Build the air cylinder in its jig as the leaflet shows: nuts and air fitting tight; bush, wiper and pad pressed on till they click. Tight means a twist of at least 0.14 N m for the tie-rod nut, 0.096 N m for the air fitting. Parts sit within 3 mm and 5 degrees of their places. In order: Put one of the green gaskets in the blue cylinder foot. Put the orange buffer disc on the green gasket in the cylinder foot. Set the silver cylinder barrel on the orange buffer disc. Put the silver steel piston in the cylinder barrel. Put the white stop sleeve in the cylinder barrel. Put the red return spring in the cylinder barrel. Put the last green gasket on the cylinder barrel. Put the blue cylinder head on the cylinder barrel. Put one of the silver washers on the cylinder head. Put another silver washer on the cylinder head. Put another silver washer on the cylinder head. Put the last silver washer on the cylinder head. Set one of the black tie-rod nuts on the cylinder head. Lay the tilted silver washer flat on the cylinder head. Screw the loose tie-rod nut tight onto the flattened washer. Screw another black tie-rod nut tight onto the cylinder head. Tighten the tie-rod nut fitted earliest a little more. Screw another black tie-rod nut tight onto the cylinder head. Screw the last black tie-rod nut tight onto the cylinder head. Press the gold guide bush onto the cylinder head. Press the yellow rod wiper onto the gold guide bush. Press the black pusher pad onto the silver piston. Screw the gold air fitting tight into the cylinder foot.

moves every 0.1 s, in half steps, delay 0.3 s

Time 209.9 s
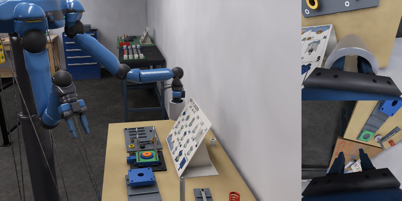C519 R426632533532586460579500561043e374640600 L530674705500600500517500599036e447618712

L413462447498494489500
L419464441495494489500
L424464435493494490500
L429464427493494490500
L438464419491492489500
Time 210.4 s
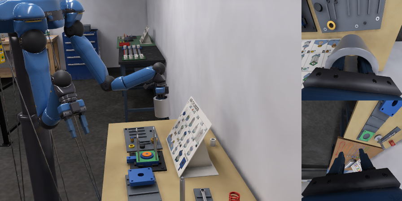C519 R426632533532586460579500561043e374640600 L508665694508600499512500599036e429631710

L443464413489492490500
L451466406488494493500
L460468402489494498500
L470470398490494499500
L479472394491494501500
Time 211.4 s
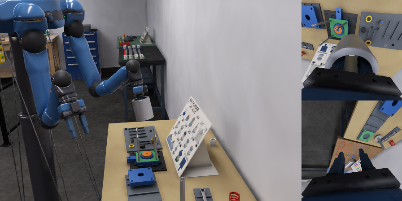C519 R426632533532586460579500561043e374640600 L483650643517598486499514599037e419632692

L511508433513496516500
L508508464511498514500
L500504488510500512500
hold
L497492502501500502500
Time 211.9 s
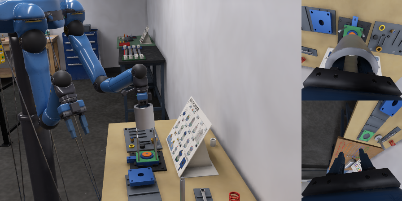C519 R426632533532586460579500561043e374640600 L486652621506600495493505600037e429621677

hold
L500492500
hold
hold
hold
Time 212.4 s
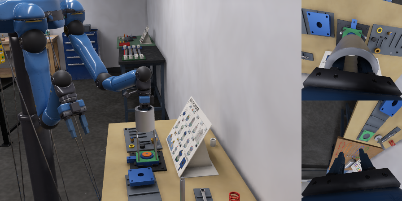C519 R426632533532586460579500561043e374640600 L486653620500600500493500600037e431617674

hold
L498520501
L501550502
L499570503
L500578500
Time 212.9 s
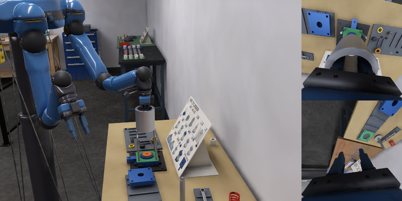C519 R426632533532586460579500561043e374640600 L486654620500600500493500600037e431617674

L498584501
L498580501
L498568501
L498554501
L498526501
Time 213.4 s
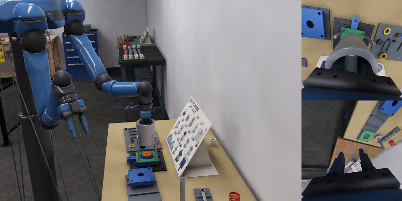C519 R426632533532586460579500561043e374640600 L487677620499600500493500600037e430619676

L497502499
L499492498
hold
hold
hold
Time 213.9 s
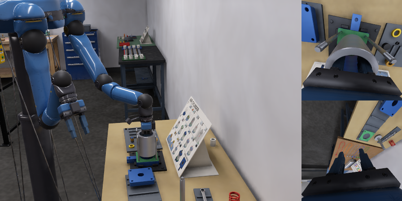C519 R426632533532586460579500561043e374640600 L487687620500600500493500600037e430619676

hold
L499498498
L499502498
L498502501
L498502501
L498502501
L498502501
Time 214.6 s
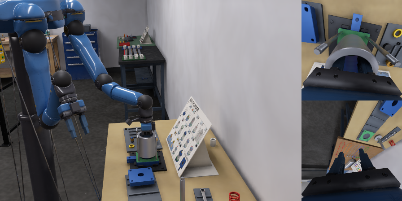C519 R426632533532586460579500561043e374640600 L487689620500600500493500600037e430618675

L498502501
L498502501
hold
hold
hold
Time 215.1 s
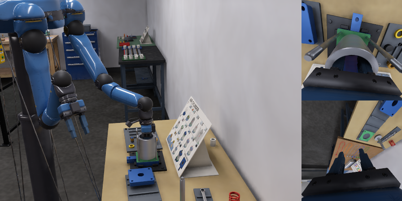C519 R426632533532586460579500561043e374640600 L486692620500600500493500600037e431618675

L498494501500500500492
hold
hold
hold
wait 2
L500492500
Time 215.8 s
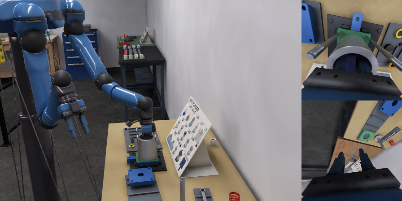C519 R426632533532586460579500561043e374640600 L487691620500600500493500600029e431618675

L500472500
L498448501
L498428501
L498418501
L498416501
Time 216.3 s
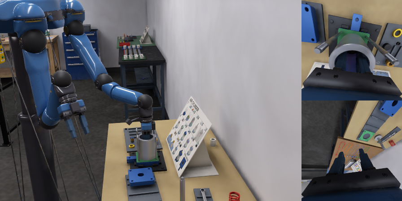C519 R426632533532586460579500561043e374640600 L486685620500600500493500600029e430619676

L498426501
L499442498
L500464500
L500484500
hold
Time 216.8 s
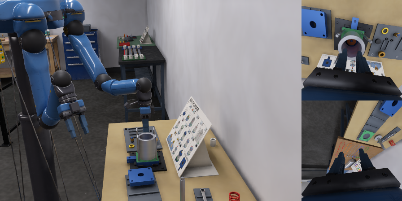C519 R426632533532586460579500561043e374640600 L486664620500600500493500600029e430619676

hold
R515514509500496500500 L498496523501498497500
R533532517501492502500 L497490547498498494500
R551548527501484502500 L496484572498496489500
R564558537501476502500 L495480591499494487500
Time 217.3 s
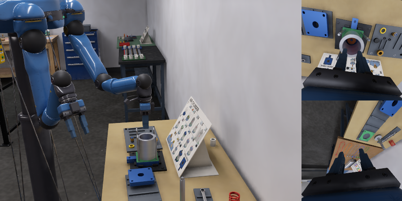C519 R426632533532586460579500562043e374640600 L486662620500600500492500600029e430618675

R571564540500472500500 L495480599497494485500
R571566540502470499500 L496478600496494483500
R570566538502470499500 L496478600498492482500
R567562533500474500500 L496478600500490481500
R553550527499482498500 L496478600502490482500
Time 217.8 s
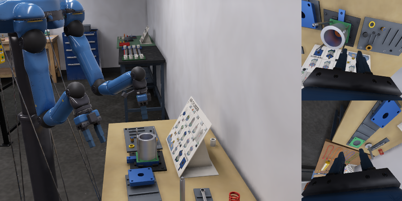C519 R444649543538587469563500578043e371641606 L485657645514599497488505599029e420631692

R536534519501488497500 L494478601504490483500
R517516511 L495478603505490485500
R505502504 L495478606507488486500
L494478604508488487500
L493478603508488487500
